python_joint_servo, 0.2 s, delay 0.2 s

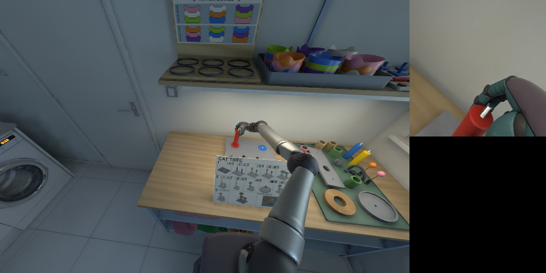R joints 30 84 63 46 -37 30 -22, 826 -4 165, 13 27 -96, 94 28 21, 29, tips 15 25 124, 23 69 125, 6 68 125, -10 43 56, -22 42 50. Torso joints 771. Base. Camera 26 162 861, 72 8 -69, 11 -99 0
arm.servo_j([0.518, 1.462, 1.100, 0.797, -0.646, 0.524, -0.380])
arm.gripper.move(0.029)
arm.move_thumb(0.015, 0.025, 0.124)
arm.move_index(0.023, 0.069, 0.125)
arm.move_middle(0.006, 0.068, 0.125)
arm.move_ring(-0.010, 0.043, 0.056)
arm.move_little(-0.022, 0.042, 0.050)
torso.move(0.771)
base.move(0.000, 0.000, 0.000)

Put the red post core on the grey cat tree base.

arm.servo_j([0.406, 1.264, 0.660, 1.002, -0.640, 0.169, 0.171])
arm.gripper.move(0.014)
arm.move_thumb(0.018, 0.055, 0.113)
arm.move_index(0.022, 0.055, 0.121)
arm.move_middle(0.006, 0.055, 0.120)
arm.move_ring(-0.011, 0.043, 0.056)
